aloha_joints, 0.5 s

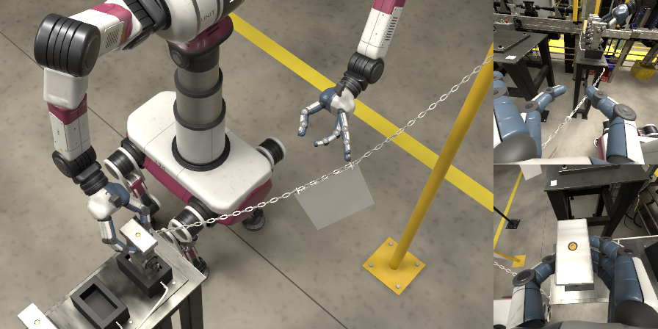R joints 149 39 -53 131 -65 56 95, 370 -523 171, 78 0 -63, -1 -100 -1, 34, tips 0 -28 145, 23 25 146, 0 25 146, -23 24 146. L joints 109 24 30 108 73 -38 -77, 465 -29 180, 7 -95 -29, -100 -7 -1, 30, tips 0 25 145, 23 -103 129, 0 -22 146, -23 -102 129. Torso joints 327. Camera 1008 -914 1552, -36 43 -83, 73 68 4
[1.895, 0.412, 0.529, 1.877, 1.271, -0.671, -1.347, 0.23, 0.000, 0.025, 0.145, 0.023, -0.103, 0.129, 0.000, -0.022, 0.146, -0.023, -0.102, 0.129, 2.600, 0.678, -0.931, 2.280, -1.133, 0.969, 1.662, 0.27, 0.000, -0.028, 0.145, 0.023, 0.025, 0.146, 0.000, 0.025, 0.146, -0.023, 0.024, 0.146, 0.327]

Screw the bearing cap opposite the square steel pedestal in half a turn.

[1.895, 0.412, 0.529, 1.877, 1.271, -0.671, -1.347, 0.23, 0.000, 0.024, 0.145, 0.023, -0.102, 0.129, 0.000, -0.022, 0.146, -0.023, -0.102, 0.129, 2.580, 0.707, -0.916, 2.271, -1.118, 0.974, 1.634, 0.15, 0.000, 0.003, 0.132, 0.023, 0.005, 0.139, 0.000, 0.010, 0.141, -0.023, 0.003, 0.139, 0.327]
